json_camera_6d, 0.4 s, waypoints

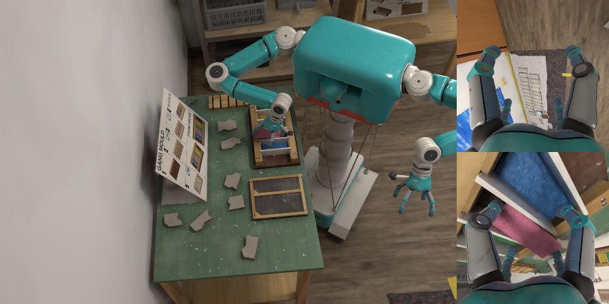R 173 -77 1810, -17 52 84, -99 -6 -16, 113, tips 0 -64 123, 53 0 124, 0 62 123, -53 0 125. L 646 182 1453, 0 88 48, -59 -39 71, 124, tips 0 69 123, 68 0 123, 0 -69 123, -68 0 124. Base. Camera 1509, -11 -56 -82
{"right": {"position": [0.173, -0.077, 1.810], "rotation": [0.031, 0.852, -0.522, -0.985, -0.063, -0.161], "gripper": 0.113, "thumb": [0.000, -0.064, 0.123], "index": [0.053, 0.000, 0.124], "middle": [0.000, 0.062, 0.123], "ring": [-0.053, 0.000, 0.125]}, "left": {"position": [0.646, 0.182, 1.453], "rotation": [-0.806, 0.280, -0.521, -0.592, -0.387, 0.707], "gripper": 0.124, "thumb": [0.000, 0.069, 0.123], "index": [0.068, 0.000, 0.123], "middle": [0.000, -0.069, 0.123], "ring": [-0.068, 0.000, 0.124]}, "base": [0.000, 0.000, 0.000]}

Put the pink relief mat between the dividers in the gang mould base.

{"right": {"position": [0.175, -0.072, 1.818], "rotation": [0.031, 0.852, -0.523, -0.985, -0.062, -0.161], "gripper": 0.098, "thumb": [0.001, -0.057, 0.125], "index": [0.052, 0.000, 0.124], "middle": [0.001, 0.052, 0.124], "ring": [-0.053, 0.000, 0.125]}, "left": {"position": [0.646, 0.182, 1.453], "rotation": [-0.806, 0.280, -0.521, -0.592, -0.387, 0.707], "gripper": 0.124, "thumb": [0.000, 0.069, 0.123], "index": [0.068, 0.000, 0.124], "middle": [0.000, -0.068, 0.123], "ring": [-0.067, 0.000, 0.124]}, "base": [0.000, 0.000, 0.000]}
